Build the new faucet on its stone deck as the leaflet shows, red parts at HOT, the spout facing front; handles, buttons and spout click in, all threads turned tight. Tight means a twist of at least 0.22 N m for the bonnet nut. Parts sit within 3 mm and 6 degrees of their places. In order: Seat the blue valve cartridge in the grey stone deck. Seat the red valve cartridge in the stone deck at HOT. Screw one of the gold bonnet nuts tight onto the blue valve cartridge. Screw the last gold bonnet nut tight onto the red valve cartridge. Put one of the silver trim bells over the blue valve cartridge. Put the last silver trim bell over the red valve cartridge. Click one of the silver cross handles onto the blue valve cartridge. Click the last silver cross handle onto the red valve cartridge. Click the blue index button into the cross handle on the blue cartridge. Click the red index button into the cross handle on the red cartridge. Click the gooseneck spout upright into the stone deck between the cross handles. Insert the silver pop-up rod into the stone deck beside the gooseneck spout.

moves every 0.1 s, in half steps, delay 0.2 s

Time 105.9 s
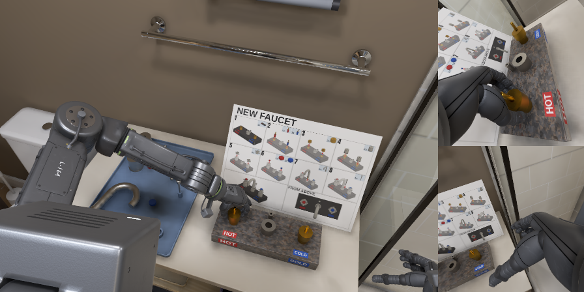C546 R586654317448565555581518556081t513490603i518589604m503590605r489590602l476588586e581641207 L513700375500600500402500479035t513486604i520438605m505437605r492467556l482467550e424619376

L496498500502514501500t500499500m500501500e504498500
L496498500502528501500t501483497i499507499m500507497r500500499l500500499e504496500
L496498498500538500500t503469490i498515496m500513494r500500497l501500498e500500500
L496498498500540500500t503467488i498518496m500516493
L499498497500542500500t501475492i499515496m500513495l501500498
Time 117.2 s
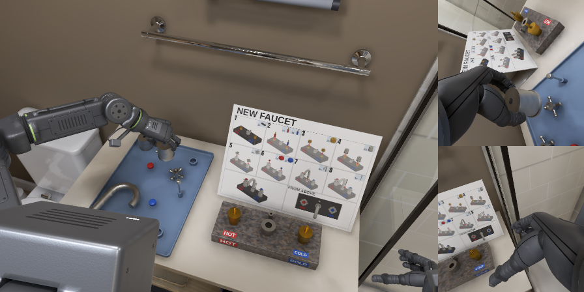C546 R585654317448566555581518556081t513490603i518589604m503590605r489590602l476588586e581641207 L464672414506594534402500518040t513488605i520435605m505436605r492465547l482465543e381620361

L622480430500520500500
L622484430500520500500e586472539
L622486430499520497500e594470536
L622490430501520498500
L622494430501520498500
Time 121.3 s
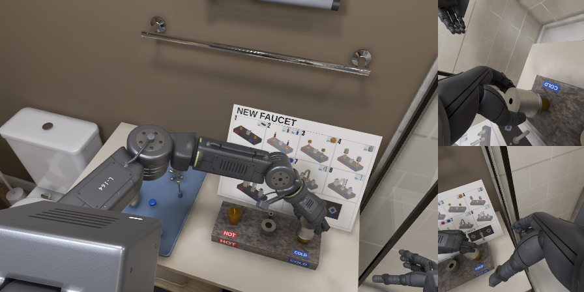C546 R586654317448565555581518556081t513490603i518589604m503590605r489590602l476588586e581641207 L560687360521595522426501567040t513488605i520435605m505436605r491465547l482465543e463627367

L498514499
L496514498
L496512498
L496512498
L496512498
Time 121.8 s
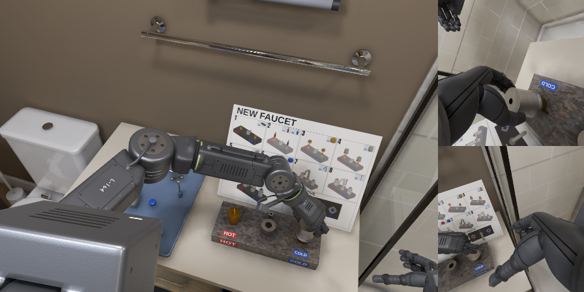C546 R586654317448565555581518556081t513490603i518589604m503590605r489590602l476588586e581641207 L560690360521595522425501567040t513488605i520435605m505436605r491465547l482465543e463629366

L496514498
L496514498
L496514498e506506496
L496512498e508506497
L497512501e506506496
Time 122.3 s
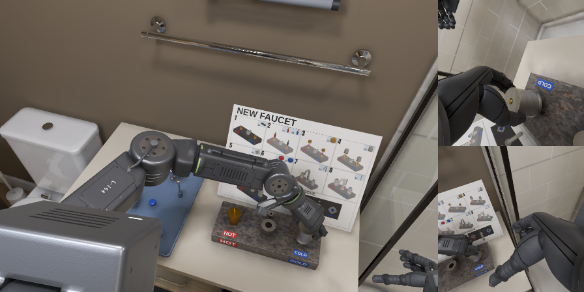C546 R586654317448565555581518556081t513490603i518589604m503590605r489590602l476588586e581641207 L560693360521595522426501567040t513488605i520435605m505436605r491465547l482465543e464631366

L496512500
L497512501
L496512498
L496512498
L496514498
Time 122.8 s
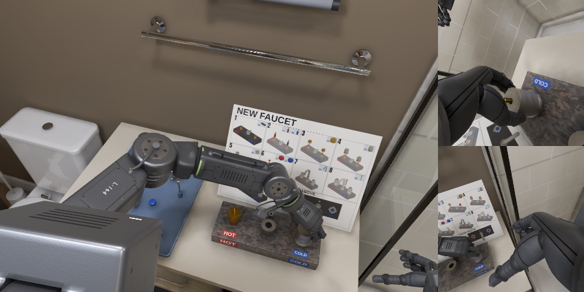C546 R586654317448565555581518556081t513490603i518589604m503590605r489590602l476588586e581641207 L560696360521595522426501567040t513488605i520435605m505436605r491465547l482465543e464632366

L496512498
L496508498
L496498498
hold
hold
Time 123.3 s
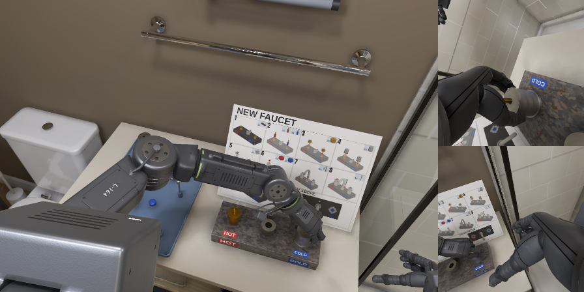C546 R585654317448565555581518556081t513490603i518589604m503590605r489590602l476588586e581641207 L560698360521595522426501567040t512488605i520435605m505436605r491465547l482465543e464634365

hold
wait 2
Lt502485498i499508499m500508498r500499500
Lt501494500i500503500m500503500
L498498499t500501500i500499500m500499500r500501500
Lt500501500i500499500m500499500r500501500
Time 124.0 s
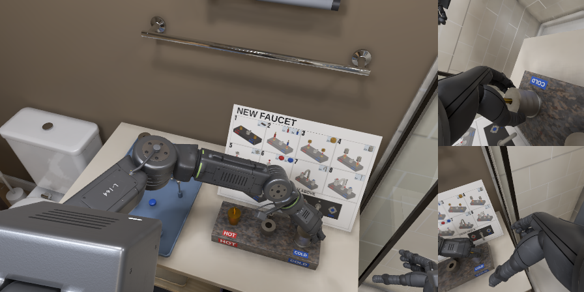C546 R586654317448565555581518556081t513490603i518589604m503590605r489590602l476588586e581641207 L560698360521595522426501567040t512488605i520435606m505436605r491464547l482465543e464634365

Lt500501500i500498500m500498500
Lt500502500i500498500m500498500
Lt500504500i500495500m500494500r500500501l500500501
Lt500509500i500490500m500490500r500500503l500500502
Lt500513500i500486500m500485500r500501503l500501502
Lt500511500i500488500m500488500r500501506l501502504
Lr500501504l500501503
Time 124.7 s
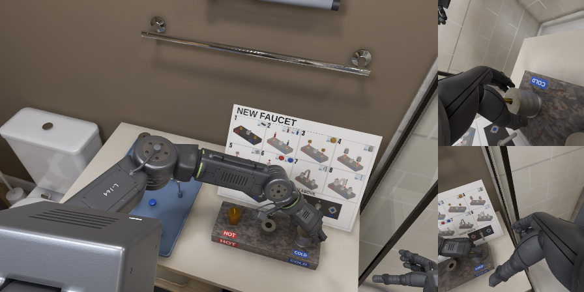C546 R586654317448565555581518556081t513490603i518589604m503590605r489590602l476588586e581641207 L560698360521595522426501567057t512496605i520426606m505426606r491465549l482465544e464634365

Lr500500504l500500503
Ll500500502
L496496500r500500502
hold
Ll501500501
L496492498
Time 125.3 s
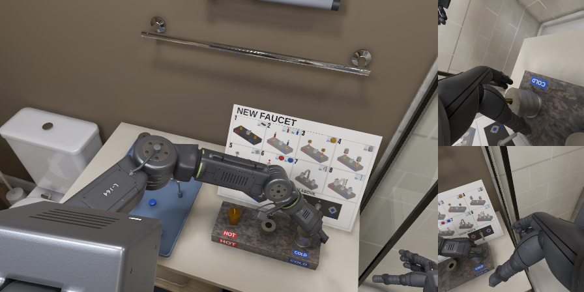C546 R586654317448565555581518556081t513490603i518589604m503590605r489590602l476588586e581641207 L560698360521595522426501567076t512505605i520417606m505417606r491466555l482467549e464634365

L495470496
L491442496500498500500
L462426502500492500500
L425426514501484498500e430422534
L397442534501478498500
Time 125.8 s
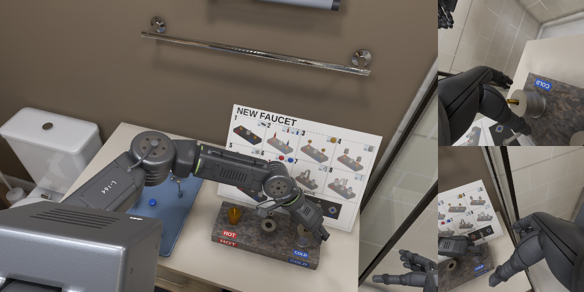C546 R586654317448565555581518556081t513490603i518589604m503590605r489590602l476588586e581641207 L560692359521595522425501566076t512505605i520417606m505417606r492466556l482467550e463631366

L381458554500476500500
L379472568500476500500
L380480575502476501500e386468519
L382484581502476501500e389474511
L383486583501474503500
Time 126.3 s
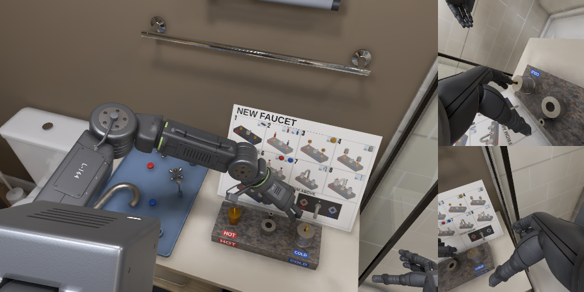C546 R585654317448565555581518556081t513490603i518589604m503590605r489590602l476588586e581641207 L539682369518595526416501554076t512505605i520417606m505417606r492466556l482467550e445618373

L385490584501474503500
L384492586502474501500
L386496587502476501500e403506491
L388496588502476501500e407508487
L390498588502476501500e415510484
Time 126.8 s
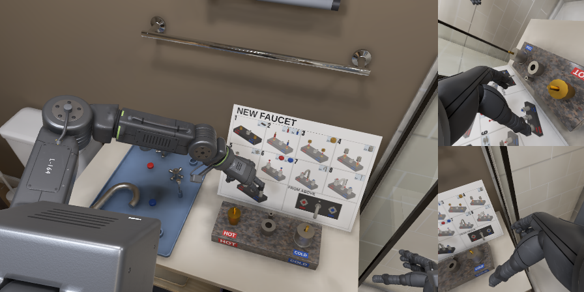C546 R586654317448565555581518556081t513490603i518589604m503590605r489590602l476588586e581641206 L516680387513595530408500538076t512505605i520417606m505417606r492466556l482467550e422615375

L390500588502474501500e425510481
L389502590502474501500e430512479
L390504588502474501500e438516481
L391504591502476501500e447518482
L392506589502476501500e455518484
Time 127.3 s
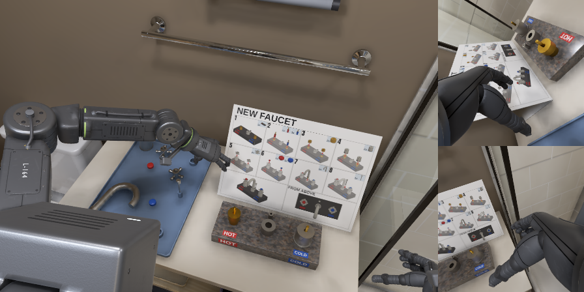C546 R585654317448565555581518556081t513490603i518589604m503590605r489590602l476588586e581642207 L493680406507594532402500521076t512505605i520417606m505417606r492466556l482467550e404616372

L391510591502476501500e460516482
L393510590502474501500e471514487
L393512590502474501500
L393514590502474501500
L393518590502476501500
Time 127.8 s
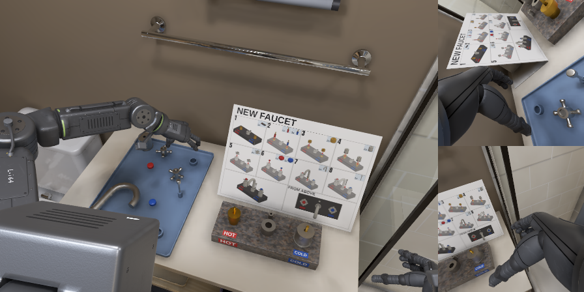C546 R585654317448565555581518556081t513490603i518589604m503590605r489590602l476588586e581641207 L471682426501594533400500504076t512505605i520417606m505417606r492466556l482467550e393620368

L395522591503476499500
L398528590503476499500
L400536589504474502500e526524512
L405548584504474502500
L415558576504476502500
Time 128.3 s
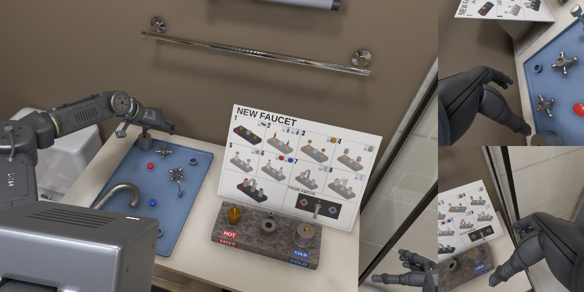C546 R585654317448566555581518556081t513490603i518589604m503590605r489590602l476588586e581641207 L450686445496594534401501486076t512505605i520417606m505417606r492466556l482467550e391625368

L438568553502482501500
L464568530502486501500
L486552511
hold
hold
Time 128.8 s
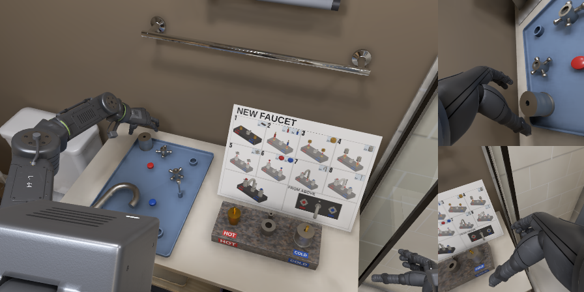C546 R585654317448566555581518556081t513490603i518589604m503590605r489590602l476588586e581641207 L436699458491594533404500473076t512505605i520417606m505417606r492466556l482467550e400634371

hold
hold
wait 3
L503498497
L504496495
hold
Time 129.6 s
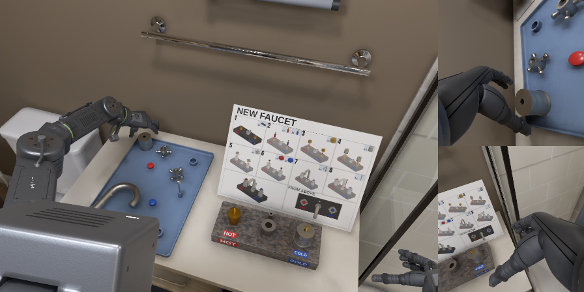C546 R585654317448566555581518556081t513490603i518589604m503590605r489590602l476588586e581641207 L436701458490594534404500472076t512505605i520417606m505417606r492466556l482467550e401636371

hold
hold
hold
L499512497t501496500i500504500m500505500
L497524497502500501500t501490500i500510500m500510500
L497532497t500498501i499500500m500501500
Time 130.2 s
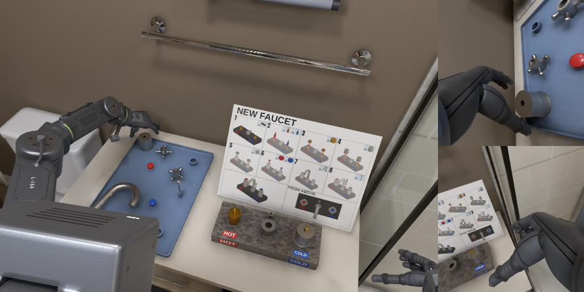C546 R585654317448566555581518556081t513490603i518589604m503590605r489590602l476588586e581641207 L436701458490594534404500472076t512505605i520417606m505417606r492466556l482467550e401635371

L496528498t500492500i500502500m500503499r500500498l500500499
L499520497t500500499i500502499m500503499r501500500l500501500
L499512497t500495499i500502500r500500501
Lt500501499i500503499m500503500r500500501l500500501
L499502497i500499500m500500501
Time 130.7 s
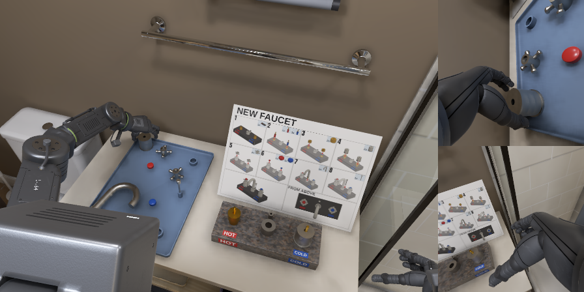C546 R585654317448566555581518556081t513490603i518589604m503590605r489590602l476588586e581641207 L436707458490593534404500472059t513496605i520424606m505425605r492466555l482467549e403639371

Lt500495500i500504500m500504500r500500499l500499500
Lt500499500i500502500m500501500
L501498498t500497500m500502500
Lt500501500m500499500
Lt500497500i500504500m500505500
Li500505500r500500501
Lt500497500i500505500
